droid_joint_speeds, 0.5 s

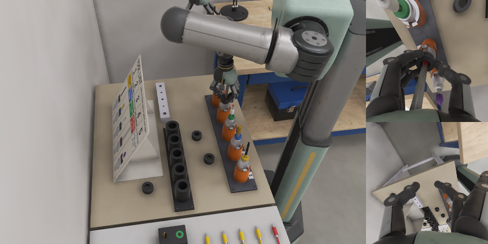R joints 127 69 -129 123 -80 8 -39, 416 -370 1134, 0 1 -100, -100 1 0, 30, tips 0 -24 145, 23 103 129, 0 23 147, -23 99 133. L joints 97 -4 -117 123 -62 -4 23, 260 -25 1006, -9 2 -100, 98 -17 -9, 35, tips 0 23 144, 23 -16 144, 0 -29 147, -23 -18 145. Torso joints 905. Base. Camera 289 984 1951, 9 -66 -74, -99 -15 1

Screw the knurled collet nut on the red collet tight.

[0.00, 0.00, 0.00, 0.00, 0.00, 0.01, 0.00, 0.77, 0.000, 0.000, 0.000, 0.000, 0.000, 0.000, 0.000, 0.000, 0.000, 0.000, 0.000, 0.000, 0.15, -0.24, -0.07, -0.02, 0.05, 0.06, -1.91, 0.84, 0.000, 0.000, 0.000, 0.000, 0.000, 0.000, 0.000, 0.000, 0.000, 0.000, 0.000, 0.000, -0.002, 0.000, 0.000, 0.000]
